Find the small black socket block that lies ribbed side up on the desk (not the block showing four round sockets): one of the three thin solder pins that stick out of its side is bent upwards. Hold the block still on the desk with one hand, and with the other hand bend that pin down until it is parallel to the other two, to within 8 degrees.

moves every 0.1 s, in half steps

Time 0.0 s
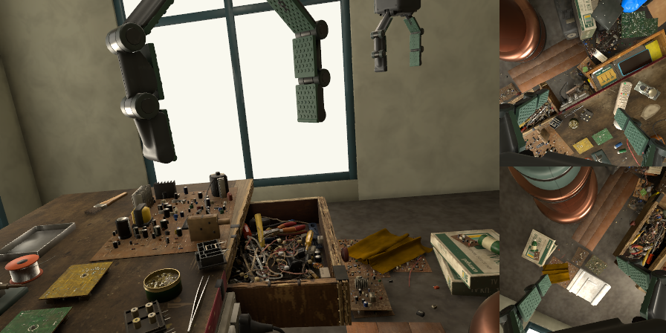C515 R587509465500600500422500437138e659449518 L500513320500600500422500437138e577444275

R500500500500500500460 L500500500500500500460
R492504491500496503460 L500500503500498500460
R479510478503490510460 L498502506500496500460
R461518459505482517460 L494504513498492499460
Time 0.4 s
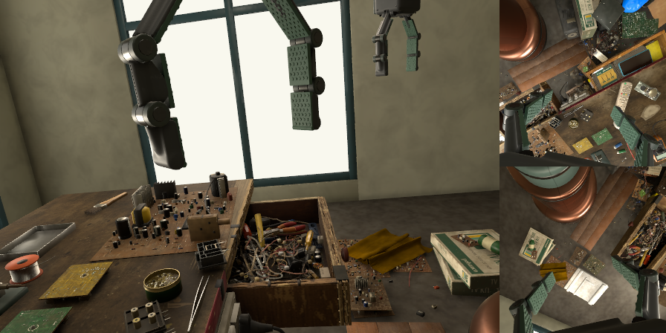C515 R585510463497600501425498434119e658449518 L499513321500600500423500436122e577444275

R446526442506476525460 L491506518500490497460
R436530429506470528460 L488506521498488496460
R430532424506468531460 L488506521500488497465
R428532423506466531460 L491506521498486496500
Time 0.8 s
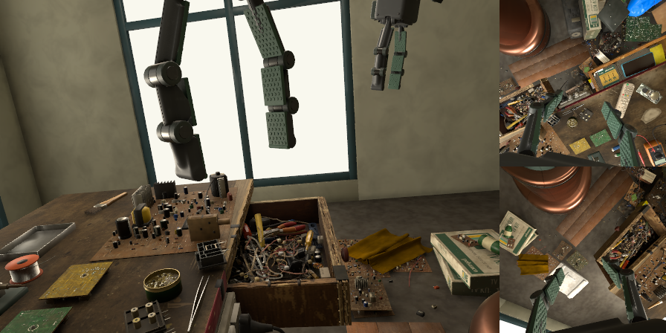C515 R574515452481598503438490422082e652454512 L497515324502600499428501431086e573445277

R428534423506466531460e465524460 L490506523500486497500
R428534423507466533460e468522460 L490506523500486497500
R430534424507468533460e471522459 L489508524500486497500
R433530427506468531460 L491508521498488496500
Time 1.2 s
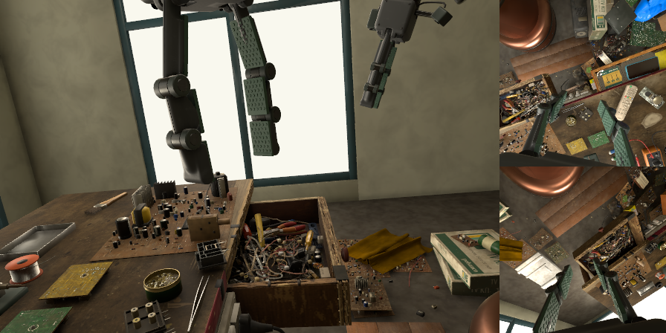C515 R562521438464593502457485411046e646458505 L496516328504600499434502425074e569447280

R439528432506470528460 L491506521500488497500
R448524444504476524460 L495504516500490497500
R462518457502482520467 L494502513
R475510473500488513500 L497502508498496499500
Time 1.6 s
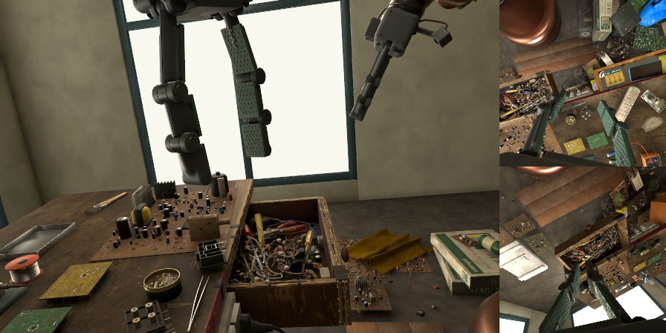C515 R553525429452588498471483406010e642461498 L494517331506600499438503421074e565449282

hold
hold
R500500500
hold
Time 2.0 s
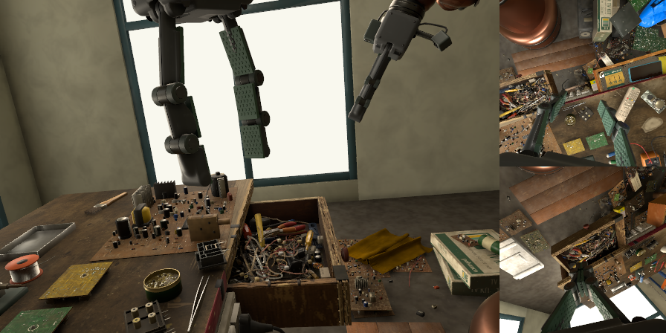C515 R552525428451587497474482405000e642462497 L494517331506600498439503421074e565449283

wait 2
R500498500
Re493502505 L502498501e501506498
Le501510498
Re490512510 L500498500e501512498
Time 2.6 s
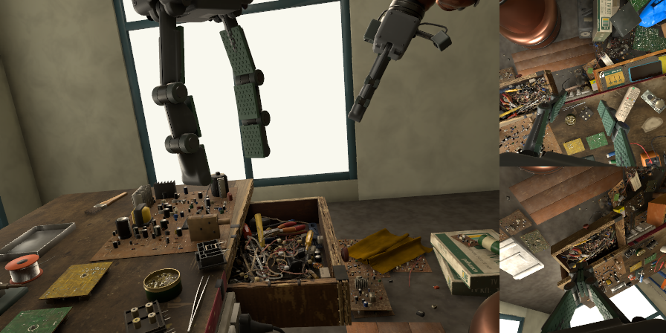C515 R552525428450587497474482405000e642463498 L494517331506600498439503421074e565449283

Re491516508 L500496500e500512497
Re488518509 Le500512497
Re487522510 Le500514497
R500498500e486524512 Le500516497
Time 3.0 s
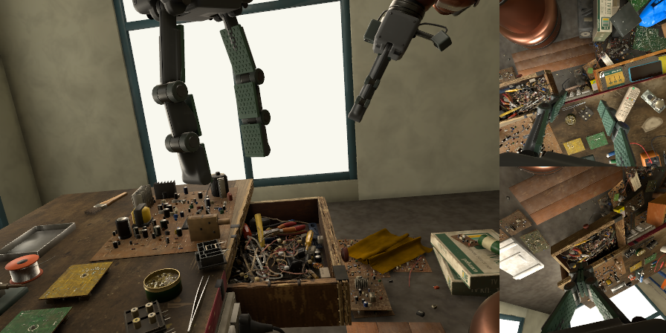C515 R552525428450587497474482405000e640466500 L494517331506600499439503421074e565452282

Re484528510 Le500520497
Re483532512 Le498522499
Re480534512 Le498524499
R502498501e477536513 L500498500e498526499
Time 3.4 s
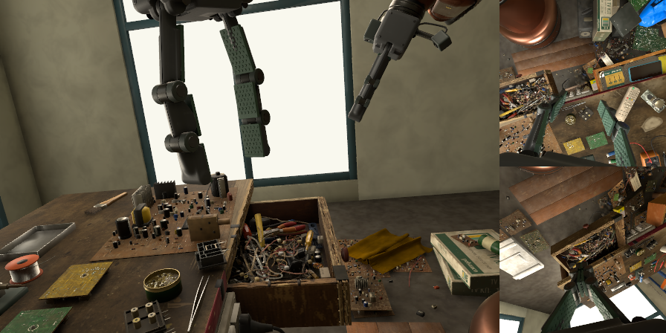C515 R552525428450587497474482405000e637471502 L494517331506600499439502421074e564455282

Re474538513 Le499526502
Re473540512 Le499528502
Re471540511 Le499530502
Re470540509 Le498528503
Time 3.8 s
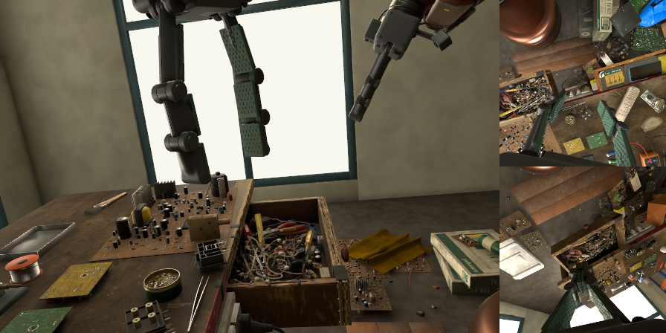C515 R552525428450587497474482405000e633478504 L494517331506600499439502421074e564460282

Re470540509 Le498530503
Re468542508 Le498530503
Re467544507 Le498530506
Re465544506 Le498530506
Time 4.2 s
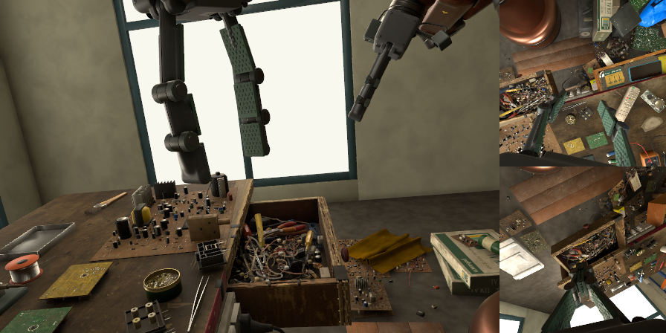C515 R552525428450587497474482405000e628485506 L494517331506600498439502421074e564465283

Re463544504 Le498530506
Re462544503 L500500500500500500500e498532506
Re462544503 Le497532508
Re460544502 Le497532508
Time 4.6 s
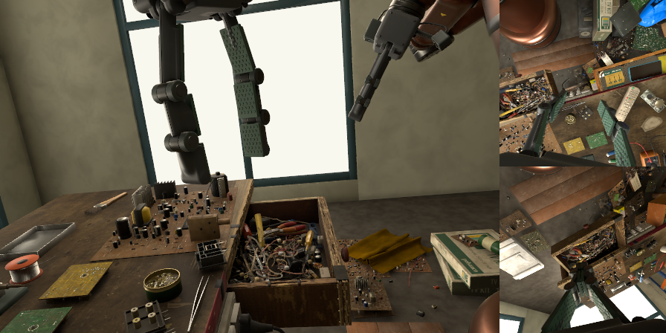C515 R552525428450587497474482405000e622493507 L494517331506600499439502421074e563471284

Re459544501 Le495532509
Re458544498 Le495532509
Re457542497 Le495532509
R500500500e458542495 Le494530511
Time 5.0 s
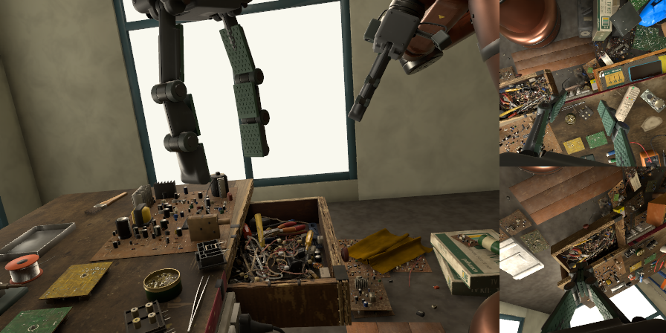C515 R552525428451587497474482405000e615501507 L494517331506600499439502421074e563477285

Re457542494 Le496530512
Re462538493 Le495526509
R500500500e467530494 Le495522509
Re472524493 L502500501e497518508
